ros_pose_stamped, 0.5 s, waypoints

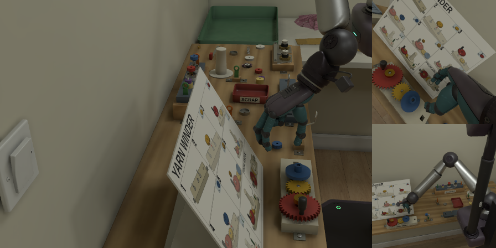R 357 500 111, 0 1 -100, 95 31 0, 55, tips 15 12 124, 23 81 125, 6 82 125, -10 40 66, -22 39 59. Base. Camera 407 1445 673, 15 -86 -48, -99 -15 -3
pose: {position: {x: 0.3572, y: 0.5000, z: 0.1111}, orientation: {x: -0.588, y: -0.808, z: -0.003, w: 0.002}}
gripper: {position: 0.0549}
thumb: {thumb_x: 0.0149, thumb_y: 0.0116, thumb_z: 0.1244}
index: {index_x: 0.0234, index_y: 0.0809, index_z: 0.1254}
middle: {middle_x: 0.0064, middle_y: 0.0821, middle_z: 0.1249}
ring: {ring_x: -0.0098, ring_y: 0.0402, ring_z: 0.0659}
little: {little_x: -0.0216, little_y: 0.0393, little_z: 0.0593}
base: {forward: 0.0000, left: 0.0000, turn_left: 0.000}

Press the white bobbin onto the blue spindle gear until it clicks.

pose: {position: {x: 0.4191, y: 0.2940, z: 0.1200}, orientation: {x: -0.585, y: -0.811, z: -0.001, w: 0.001}}
gripper: {position: 0.0504}
thumb: {thumb_x: 0.0150, thumb_y: 0.0142, thumb_z: 0.1244}
index: {index_x: 0.0234, index_y: 0.0797, index_z: 0.1254}
middle: {middle_x: 0.0062, middle_y: 0.0798, middle_z: 0.1250}
ring: {ring_x: -0.0098, ring_y: 0.0401, ring_z: 0.0667}
little: {little_x: -0.0214, little_y: 0.0393, little_z: 0.0593}
base: {forward: -0.0001, left: 0.0002, turn_left: 0.000}
